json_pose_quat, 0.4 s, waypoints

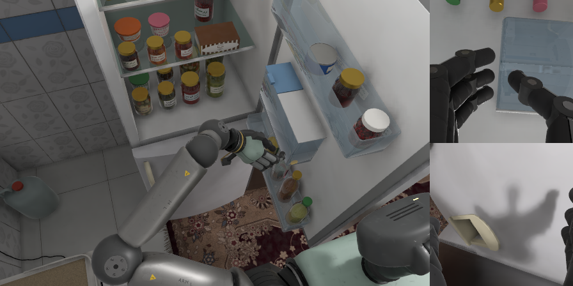R 407 -315 599, -5 78 -62, 44 57 69, 126, tips 0 -75 145, 23 74 147, 0 74 147, -23 74 147. L 419 65 410, -10 -76 -64, 99 -12 -1, 13, tips 0 16 144, 23 -15 146, 0 -15 146, -23 -15 147. Camera 70 393 1205, 47 -19 -86, -32 -95 4
{"right": {"position": [0.407, -0.315, 0.599], "rotation": [0.122, -0.191, -0.879, -0.420], "gripper": 0.126, "thumb": [0.000, -0.075, 0.145], "index": [0.023, 0.074, 0.147], "middle": [0.000, 0.074, 0.147], "ring": [-0.023, 0.074, 0.147]}, "left": {"position": [0.419, 0.065, 0.410], "rotation": [0.279, 0.676, 0.601, -0.322], "gripper": 0.013, "thumb": [0.000, 0.016, 0.144], "index": [0.023, -0.015, 0.146], "middle": [0.000, -0.015, 0.146], "ring": [-0.023, -0.015, 0.147]}}

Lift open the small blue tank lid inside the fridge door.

{"right": {"position": [0.406, -0.315, 0.599]}, "left": {"position": [0.512, 0.056, 0.422], "rotation": [0.288, 0.659, 0.622, -0.310], "gripper": 0.015, "thumb": [0.000, 0.017, 0.144], "index": [0.023, -0.016, 0.146], "middle": [0.000, -0.016, 0.147], "ring": [-0.023, -0.015, 0.146]}}
